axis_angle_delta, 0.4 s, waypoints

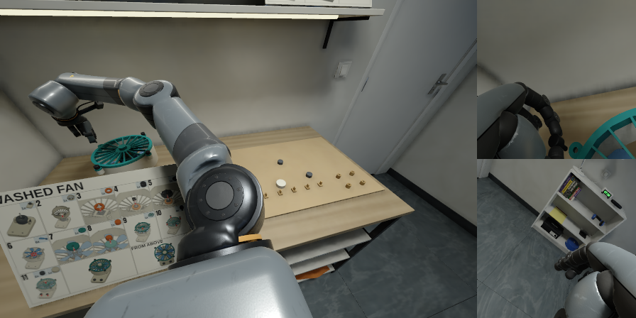R 435 -267 267, -1 0 -100, 100 1 -1, 96, tips 17 -13 122, 29 106 123, 6 107 125, -18 107 121. L -360 743 203, 0 4 -100, 54 -84 -3, 4, tips 17 -31 107, 25 -57 109, 6 -45 63, -14 -42 56. Base. Head 76 40. Camera 71 83 547, 19 75 -64, 97 -24 0

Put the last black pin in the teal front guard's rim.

right position: 0.0 0.0 0.0; thumb: 0.0 0.0 0.0; index: 0.0 0.0 0.0; ring: 0.0 0.0 0.0
left position: 0.2 0.2 -0.2; rotation: 0.86 0.50 -0.03 1.0; gripper: 0.0; thumb: 0.2 -0.5 -0.1; index: -0.1 0.7 -0.4; middle: 0.0 0.0 0.0; ring: 0.0 0.0 0.0
base: 0.0 0.0 0.0
